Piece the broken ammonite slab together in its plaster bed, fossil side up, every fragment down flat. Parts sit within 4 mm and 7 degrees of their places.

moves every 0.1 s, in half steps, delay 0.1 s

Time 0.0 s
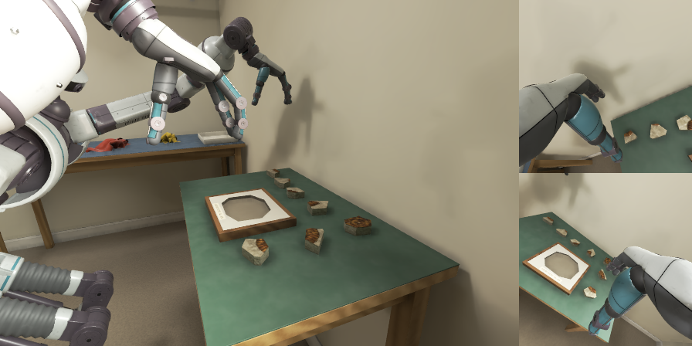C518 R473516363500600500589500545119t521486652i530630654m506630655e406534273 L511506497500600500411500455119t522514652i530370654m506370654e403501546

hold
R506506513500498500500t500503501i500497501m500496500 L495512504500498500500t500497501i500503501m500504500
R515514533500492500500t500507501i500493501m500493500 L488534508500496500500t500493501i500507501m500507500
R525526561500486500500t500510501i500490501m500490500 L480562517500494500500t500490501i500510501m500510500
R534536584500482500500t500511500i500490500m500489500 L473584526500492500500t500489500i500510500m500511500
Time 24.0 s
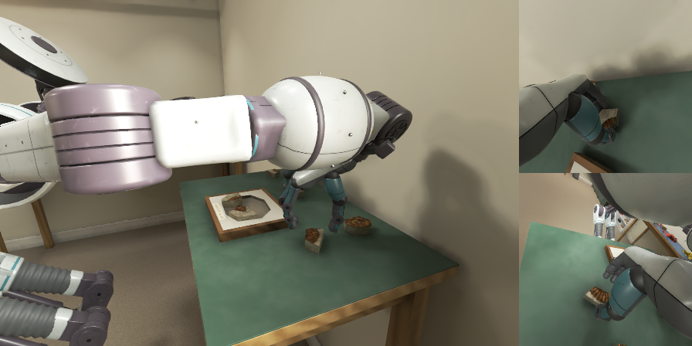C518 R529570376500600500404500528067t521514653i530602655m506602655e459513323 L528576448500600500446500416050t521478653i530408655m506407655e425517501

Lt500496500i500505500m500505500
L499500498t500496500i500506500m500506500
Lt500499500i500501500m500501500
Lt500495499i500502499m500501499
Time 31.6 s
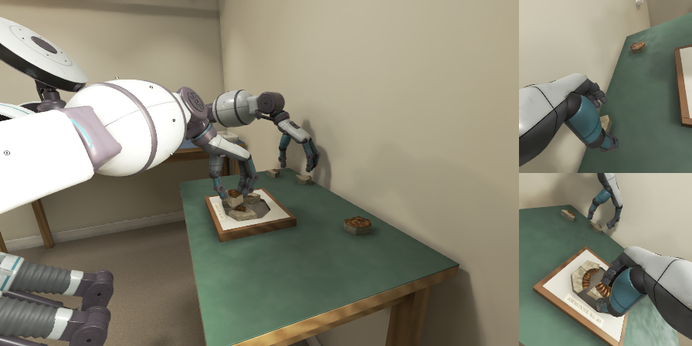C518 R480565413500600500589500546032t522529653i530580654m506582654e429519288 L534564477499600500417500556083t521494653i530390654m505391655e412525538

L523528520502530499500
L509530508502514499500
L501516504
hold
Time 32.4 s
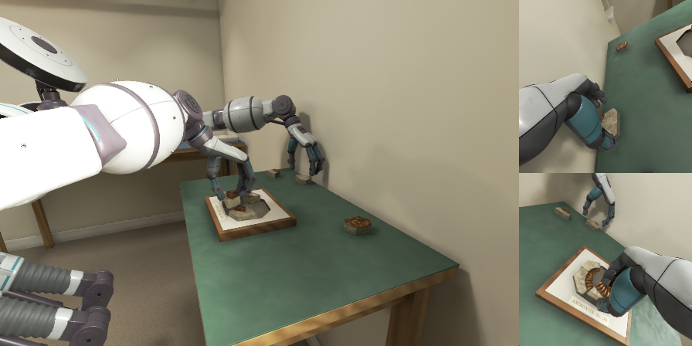C518 R479566414500600500591500541032t522529653i530580654m506582654e430518289 L539569483500600500434500575083t521494653i530390654m505391655e417531529

R494502506 L497528503t500495500i500506500m500505500
R495504504 L499530503t500496500i500506500m500505500
R498510501 L498526501t500496500i500505500m500505500
R500516500 L500518500t500496500i500505500m500505500
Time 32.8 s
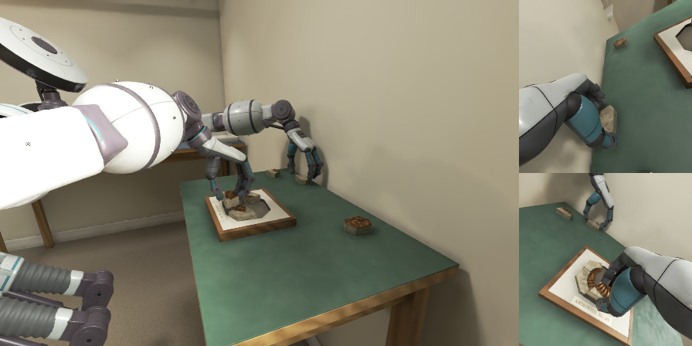C518 R478567415500600500591500541032t522529653i530580654m506582654e431517289 L539574483500600500433500575071t521488653i530397654m506396655e416533530

R503518501 Lt500496500i499500500m500505500
R503518501 Lt500496500i500499500m500506500
R503516501 L498500501t500501500m500506500
R500512500 Lt500497500i500503500m500501499
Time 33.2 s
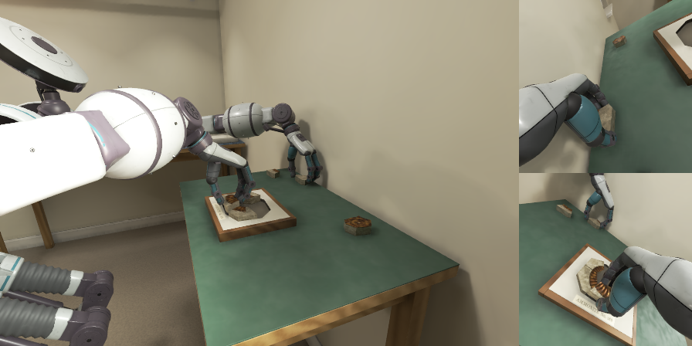C518 R478571415500600500591500541032t522529653i530580654m506582654e431518290 L539577483500600500433500575064t522485653i530400654m506402655e416534531

R497512499 Lt500493500i500506500m500501499
R495512497 L500500500t500488499i500508500m500502499
hold
Lt500489499i500507499m500505499
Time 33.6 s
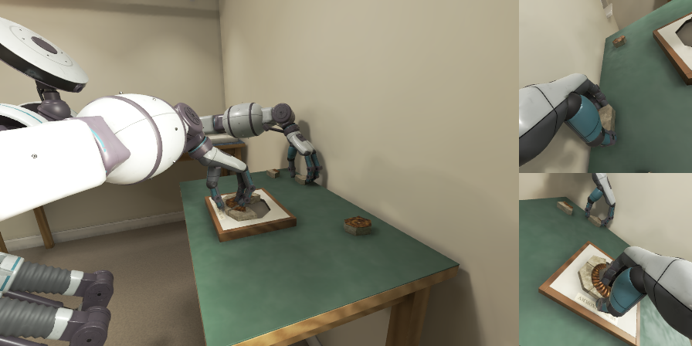C518 R478574415500600500591500541032t522529653i530580654m506582654e431519289 L539577483500600500433500575061t521484653i530402655m506402655e416534531

Lm500506499
hold
Lt501489499
hold
R500502500t501508499i499495499
Rt500503500i500498500m500499500
Rt500499500i500501500m500501500
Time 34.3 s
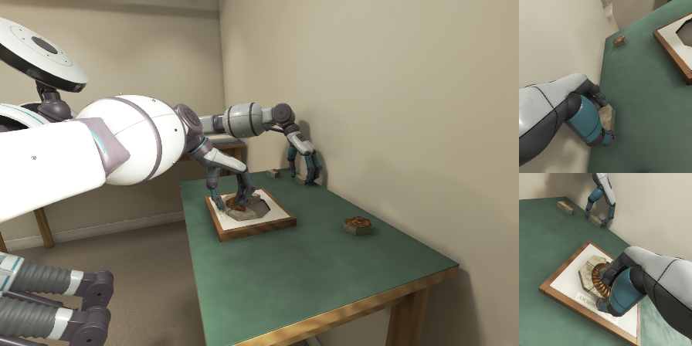C518 R478574415500600500591500541032t522529653i530580654m506582654e431519289 L539577483500600500433500575061t521484653i530403654m506403655e416534531

R499502498
Rt500499500i500501500m500501500
Rt500498500
R500498500t500496500i500502500m500503500 L500496500
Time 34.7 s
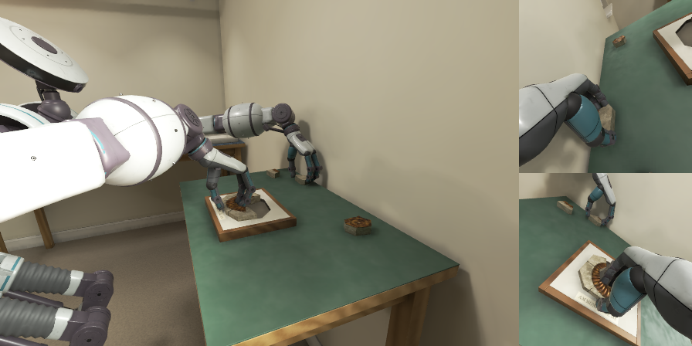C518 R478574415500600500591500541035t522528653i530582655m506584655e431519289 L539577483500600500433500575061t521484653i530403654m506403655e416534531

R498482501t499491500i500509499m500509499 L500480500
R501464497500504500500t499489500i500513499m500512499 L499460498
R520456485500514500500t499489500i500514500m500512500 L494438494500492500500
R544460468500526500500t500491500i500511500m500510500e503498501 L487430485500482500500e487456523
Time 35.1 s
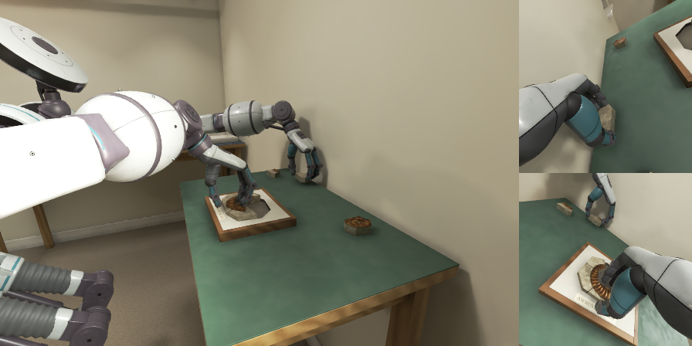C518 R478571415500600500592500540050t522521653i530590654m506592654e431518289 L539573483500600500433500575061t521484653i530403654m506403655e416532531

R563474456500536500500t500496500 L474450473502466499500
R573486448500542500500t500499500m500503500 L461482460500450500500
R577492445500544500500t500501500 L455500454498442501500
R579492444497546499500 L453500454498440501500
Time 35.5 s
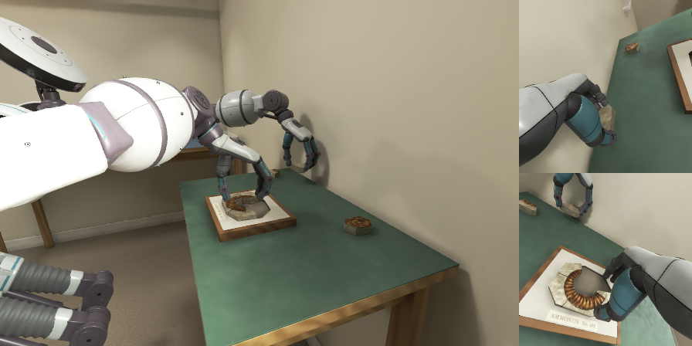C518 R490565406500600501599500517068t521513653i530601654m506602654e431517290 L534564477500600501418499557061t521484653i530403654m506403655e412525539

R579492444497546499500 L452498451500440500500
R582492441499548498500 L453498448500438500500
R585492440499550498500e521488520 L453498448498436501500
R589492437497552499500e528488527 L450500445498432501500
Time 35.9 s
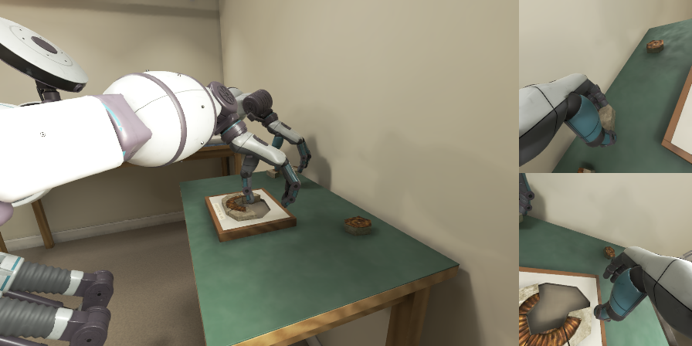C518 R506563395499600501599501484067t521514653i530601654m506602654e433515292 L524564468500600500401500516061t521484653i530403654m506403655e408516543

R594492435497554499500 L445500442501428502500
R598490432497556499500 L444500440501424502500
R599492429497558499500 L446498440501424502500
R599492429497558499500 L444500439501424504500
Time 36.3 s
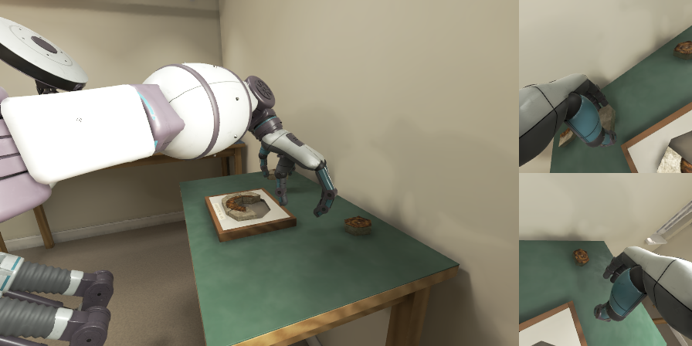C518 R526561381499600501585501447067t521514653i530601654m506602654e439511298 L513564456501600499406501465061t521484653i530403654m506403655e411508535

R599492431497558497500e543480553 L444500439501424504500e539482403
R598490432497556497500e544486557 L444498439501424504500e539486401
R592490436497552499500 L444498439501424504500e536498398
R575492446497544499500 L444500440501426504500e528492400
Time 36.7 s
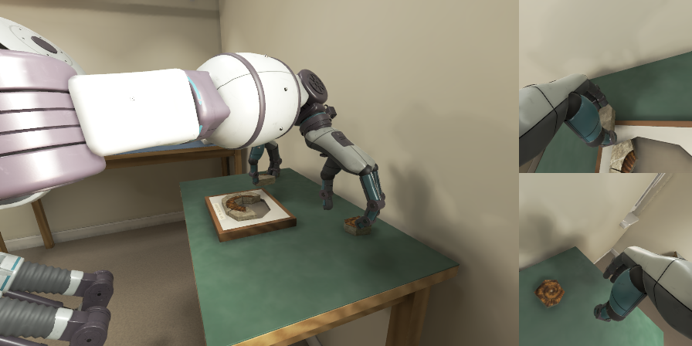C518 R547559367499600501557501418067t521514653i530601654m506602654e448507309 L502563444502600499438500421061t521484653i530403654m506403655e419505518

R555494463499532496500 L448500444501430504500
R530498477499518496500 L455498454501442504500e513474418
R514500491 L467500465502456506500e503464434
R501498497497502499500 L480496479501474504500e498468461
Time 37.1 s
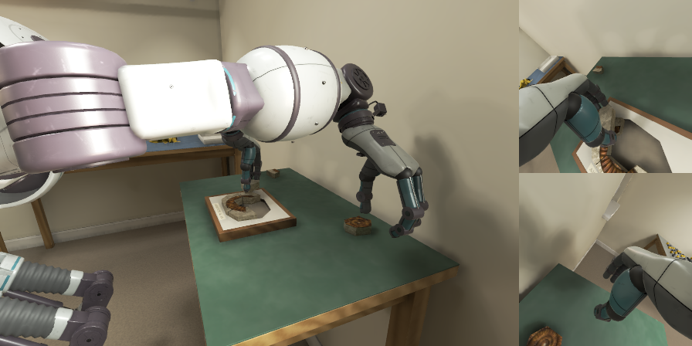C518 R559558359499600501535501406067t521514653i530601654m506602654e454505318 L491564432502600500482500402061t521484653i530403654m506403655e423503500

Le501492483
R501498502
hold
hold
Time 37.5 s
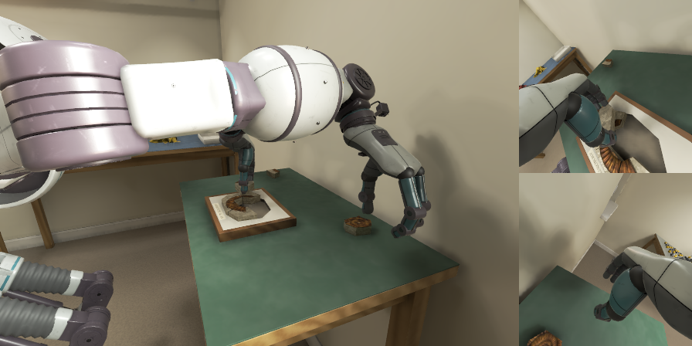C518 R559558358500600500534500406067t521514653i530601654m506602654e454504319 L489563430501600500494500400061t521484653i530403654m506403655e423499495

hold
L499498498
L499498498
hold
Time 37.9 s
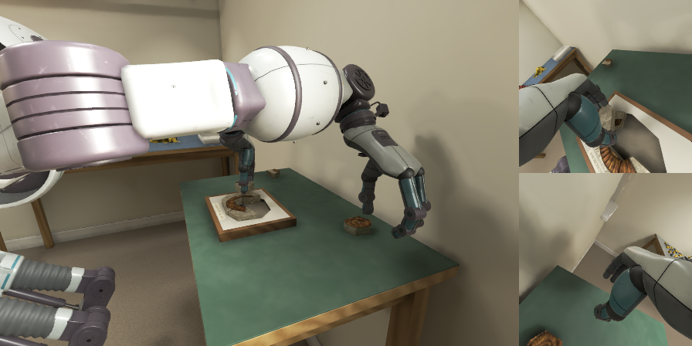C518 R559558358500600500534500406067t521514653i530601654m506602654e454505319 L489564430500600500494500400061t521484653i530403654m506403655e423499495

L499500498
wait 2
B500499500
B500495500
B500487500
B500479500
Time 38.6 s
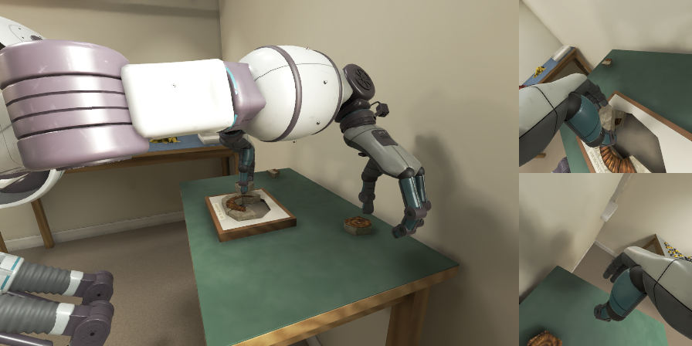C518 R559558358500600500534500406067t521514653i530601654m506602654e455505318 L489563429500600500494500400061t521484653i530403654m506403655e424500494

B500473500
B500469500
B500467500
B500468501
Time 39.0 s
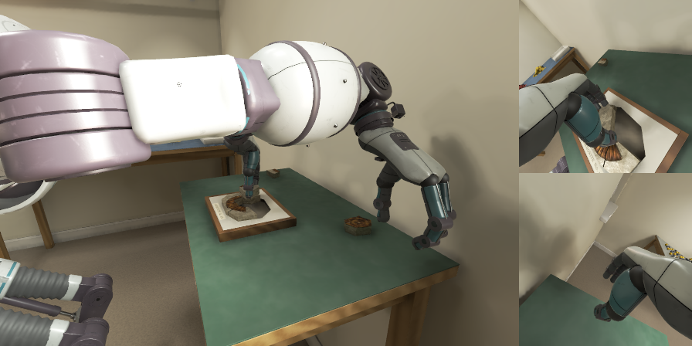C518 R564558348500600500534500406067t521514653i530601654m506602654e459505309 L494564419500600500494500400061t521484653i530403654m506403655e428500485

B500472501
B500478500
B500485500
B500493500
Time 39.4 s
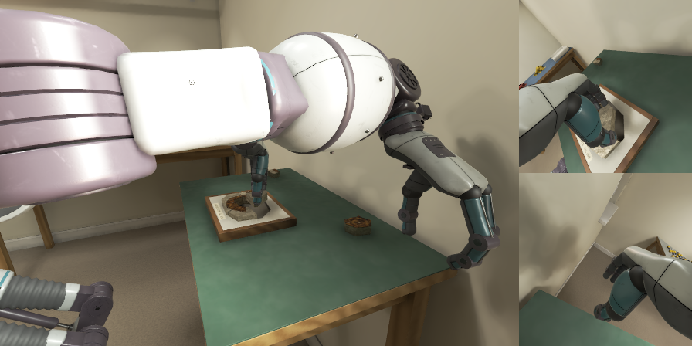C518 R570558337500600500534500406067t521514653i530601654m506602654e465505298 L499564409500600500494500400061t521484653i530403654m506403655e434500474

hold
hold
hold
hold
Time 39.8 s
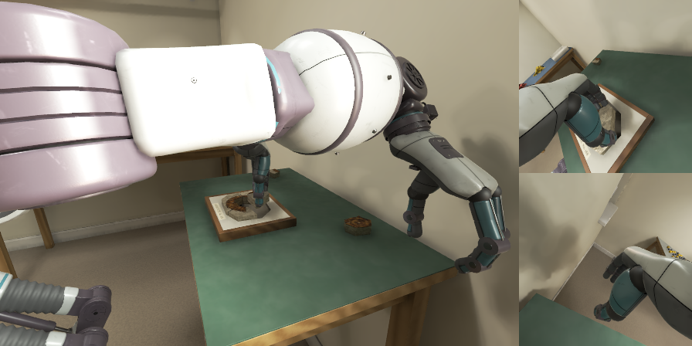C518 R570558336500600500534500406067t521514653i530601654m506602654e465505297 L500564408500600500494500400061t521484653i530403654m506403655e434500472

hold
L503504497502498499500
L506508498504496501500e501496483
L506510498504496501500e501496483
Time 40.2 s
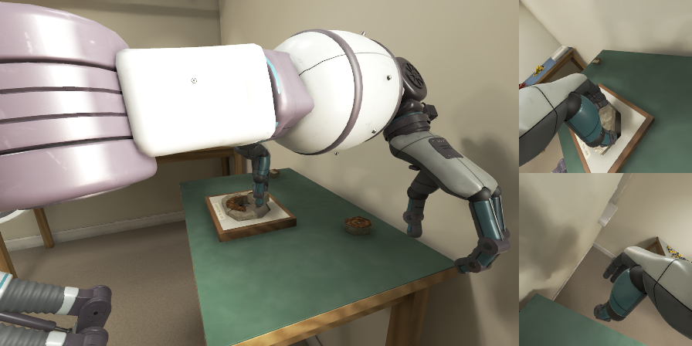C518 R570558336500600500534500406067t521514653i530601654m506602654e465505297 L500564407500600501494501400061t521484653i530403654m506403655e434500472

R500500500 L504510499e504502486
L501516497e501506497
L500520500
L498518501
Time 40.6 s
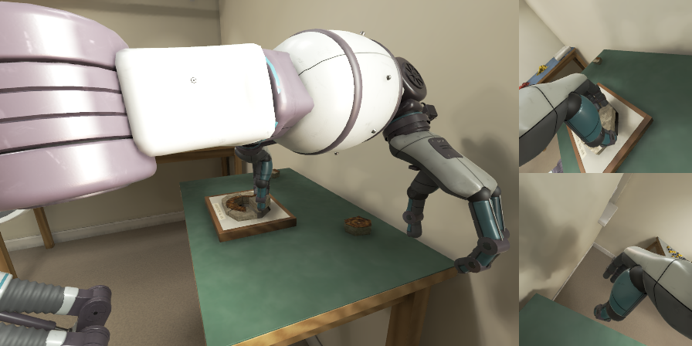C518 R570558336500600500534500406067t521514653i530601654m506602654e465504297 L501567407500600503496503400061t521484653i530403654m506403655e435500469

L497518503
L499514503
L501512502
L501510497
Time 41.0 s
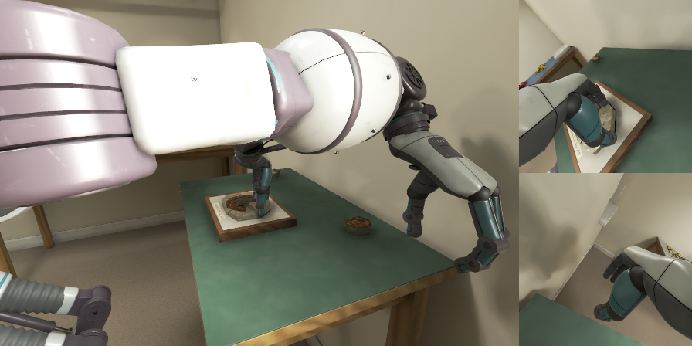C518 R570558336500600500534500406067t521514653i530601654m506602654e465504297 L501571407500600502496502400061t521484653i530403654m506403655e435502470

L503508495
L503506497
hold
hold
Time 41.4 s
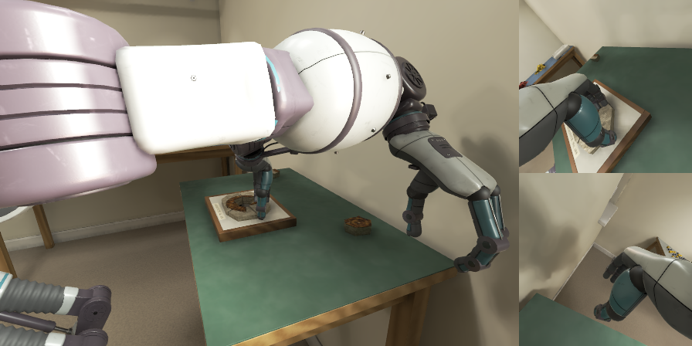C518 R570558336500600500534500406067t521514653i530601654m506602654e465504297 L501572407500600503496503400060t521483653i530402654m506403655e436503469

L501500497
Lt501492500i499505500m501503500
L501502497500500500500t500497500i500502500m500501500
Lt500501500i501500500m500500499
Li501500500m500500499
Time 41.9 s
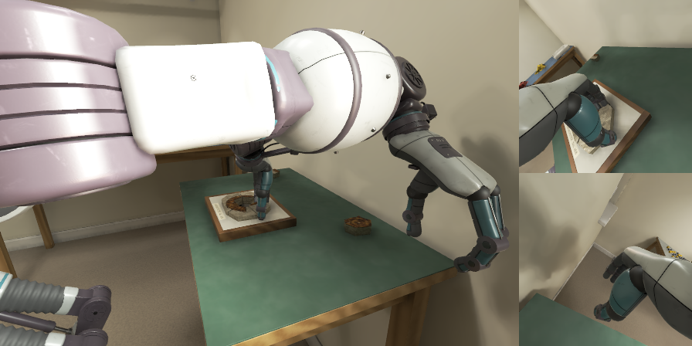C518 R570558336500600500534500406067t521514653i530601654m506602654e465504297 L501573407500600503496503400061t521484653i529402654m506402655e436503469

Lt500501500i500499500m500499500
Lt500501500
R499500503 L500498500t500504500i500497500m500497500
R492500515 L500482500t500508500i500493500m500492500
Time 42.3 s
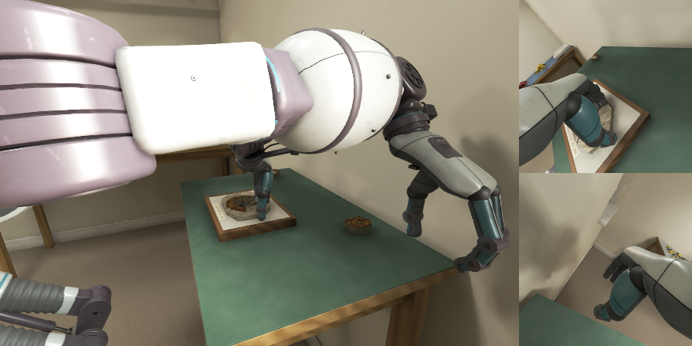C518 R570558336500600500534500406067t521514653i530601654m506602654e465504297 L501573407500600503496503400064t521485653i530400655m505400655e436504469

R485500530 L501464504i500493500m500492500
R475500551 L503460528500508500500t501504500m500495500e489468525
R467500566 L507468559500516500500
R465500573 L514480592500522500500t500499500
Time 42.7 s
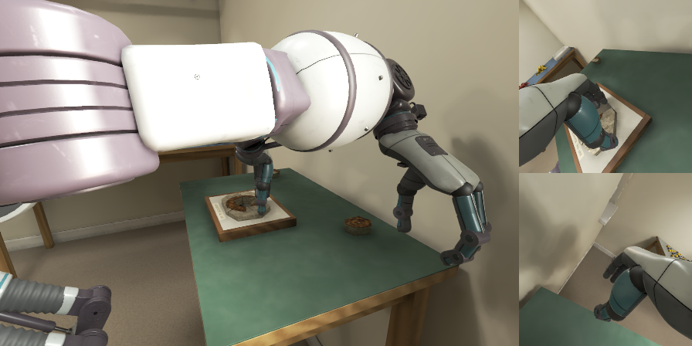C518 R568558340500600500534500406067t521514653i530601654m506602654e466504298 L501568407500600503496503400078t521491653i530394655m505393655e435500471

R468500568e506472523 L516494613498528501500
R475500551e503464522 L518500623498532501500e461484616
R482498535e500466519 L517500621498532501500e456484614
R490498516e499480511 L516496619498530501500e452490611
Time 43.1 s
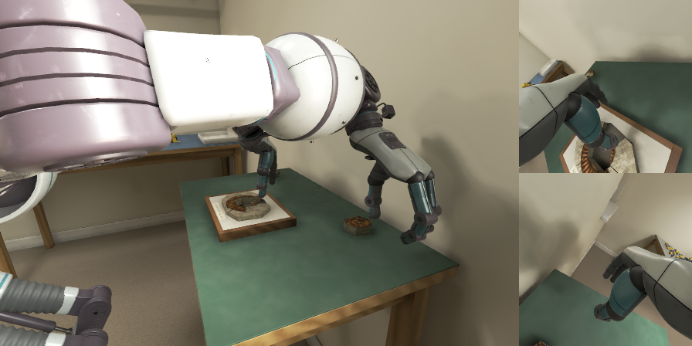C518 R561558356500600500534500406067t521514653i530601654m506602654e467499302 L504565430500600502475502403078t521491653i530393655m505392655e428496492

L516500619500530500500e447496608
L519500620499532498500e444502605
L519500620497532499500e442506599
L517500621497530499500e437504595
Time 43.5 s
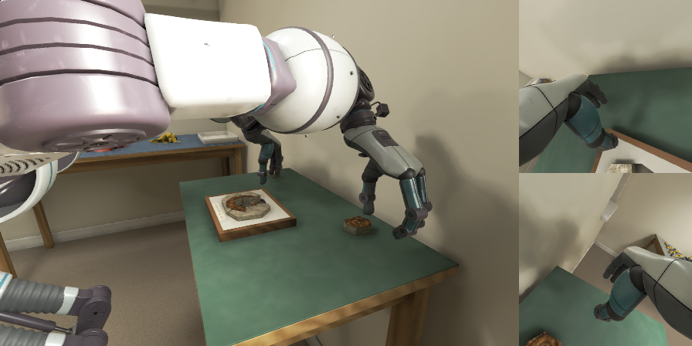C518 R559558357500600500534500406067t521514653i530601654m506602654e467496303 L508565455500600502453501412078t521491653i530393655m505392655e418495514

L517500621497530499500e437510588
L517500621499530498500e433514585
L516498619499532498500e433516579
L517500615499530498500e439520569
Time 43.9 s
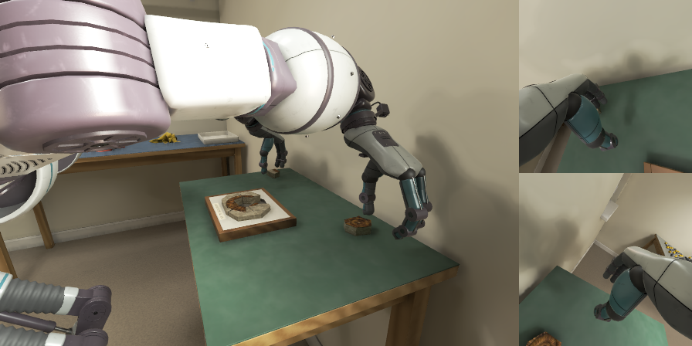C518 R559558357500600500534500406067t521514653i530601654m506602654e467496303 L511565481500600501435500424078t521491653i530393655m505392655e404497533

L516504606497526499500e447524557
L511518572497518499500e466524539
L505530534
L502526506500502500500
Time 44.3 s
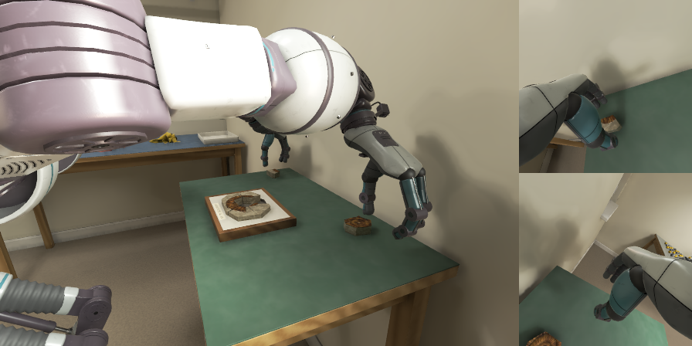C518 R559558358500600500534500406067t521514653i530601654m506602654e467496303 L514566502500600500422500438078t521491653i530393655m505392655e393501545

hold
hold
hold
hold
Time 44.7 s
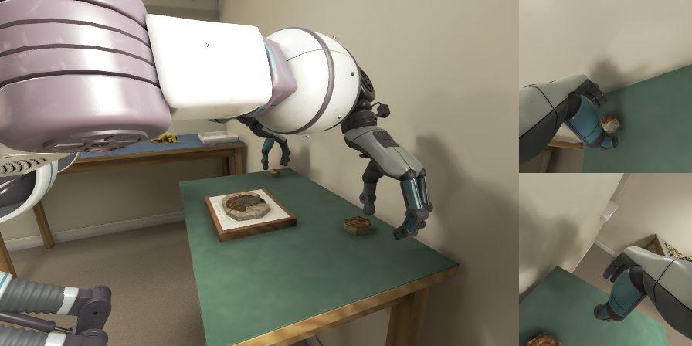C518 R559558357500600500534500406067t521514653i530601654m506602654e467496303 L514569503500600500421500439078t521491653i530393655m505392655e393503545

hold
R501500502 L501500502
hold
L499500503
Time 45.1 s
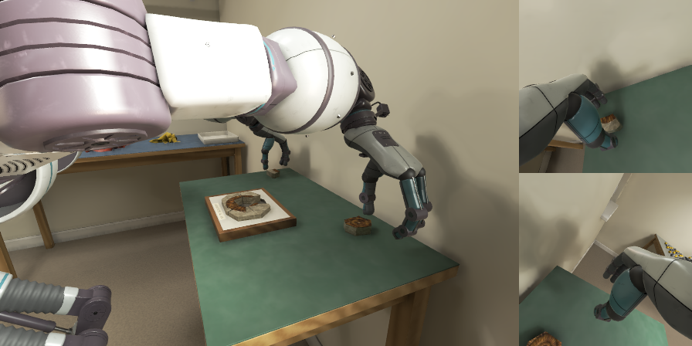C518 R559558358500600500534500406067t521514653i530601654m506602654e467496303 L514569503500600500421500439078t521491653i530393655m505392655e393503545

hold
hold
hold
L498510501t500497500i500504500m500504500
L497520499t500495500i500505500m500505500
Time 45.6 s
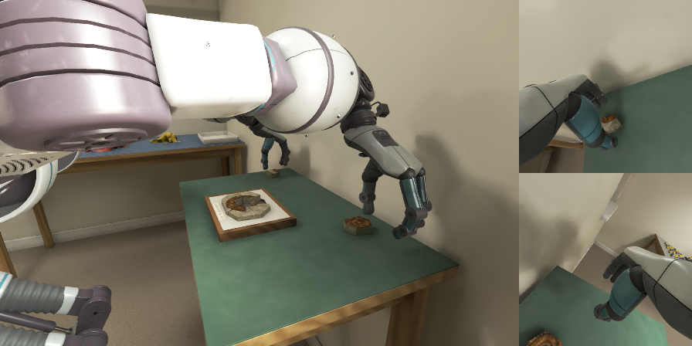C518 R559558358500600500534500406067t521514653i530601654m506602654e467496304 L514569503500600500421500439078t521491653i530393655m505392655e393503546

L497528499i500505500m500505500
L498530501t500496500i500505500m500505500
L498526501t500496500i500505500m500505500
L500518500t500496500i500505500m500505500e500502500
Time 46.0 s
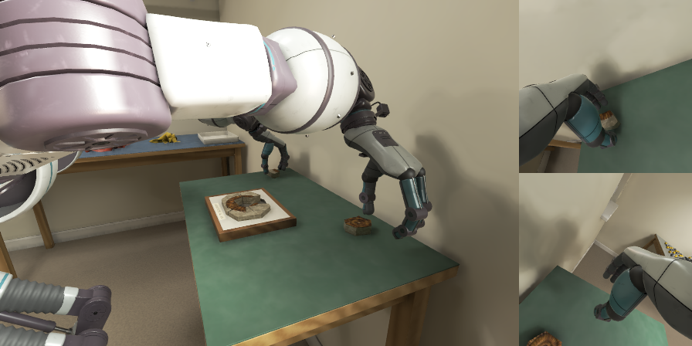C518 R559558358500600500534500406067t521514653i530601654m506602654e467496304 L514575503500600500421500439066t521486653i530399655m505399655e393506546

L500508500t500496500i500505500m500505500
L500502500t500496500i500505500m500505500
Lt500496500i500505500m500505500
Lt500496500i500505500m500505500
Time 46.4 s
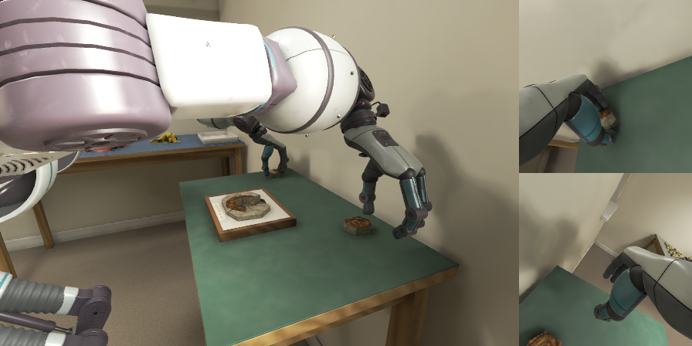C518 R559558358500600500534500406067t521514653i530601654m506602654e467496304 L514577503500600500421500439055t521481653i530406655m506405655e393506546

Lt500496500i500505500m500505500
Lt500496500i500505500m500505500
Lt500496500i500505500m500505500
Lt500495500i500505500m500506500
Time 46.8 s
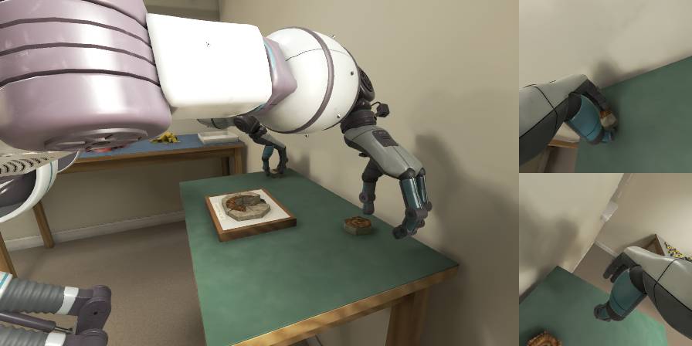C518 R559558358500600500534500406067t521514653i530601654m506602654e467496304 L514577503500600500421500439045t521476653i530412655m506411655e394506546

Lt500495500i500505500m500506500
Lt500495500i500505500m500506500
Lt500501500i500505500m500500499
Lt500498500i500501500m500502499
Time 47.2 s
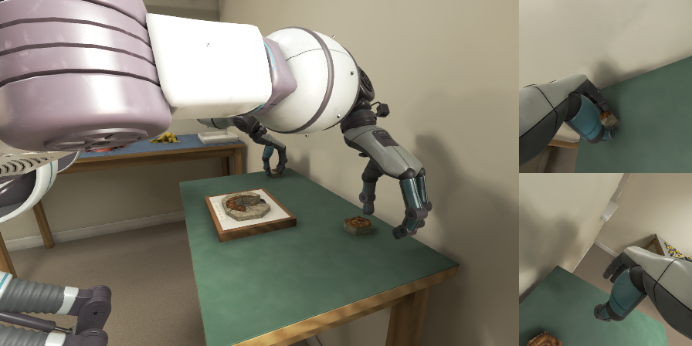C518 R559558358500600500534500406067t521514653i530601654m506602654e467496304 L514577503500600500421500439036t522473654i530417655m505416655e394506546

Lt500494499i500502499m500503499
Lt500489498i500503499m500504499
Lt501487498i500506499m500505499
Li500506499
